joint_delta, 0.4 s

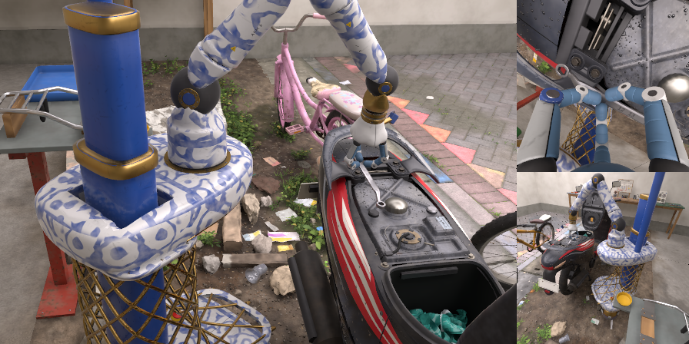R joints 60 33 17 113 4 37 82, 385 -267 79, 12 15 -98, -64 -75 -19, 10, tips 0 -11 129, 13 5 133, -13 5 133. Torso joints 480. Base. Camera -696 -799 705, 68 55 -49, 64 -77 3

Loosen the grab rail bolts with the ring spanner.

R513528501486510487485490t500499502i494499497m505499497
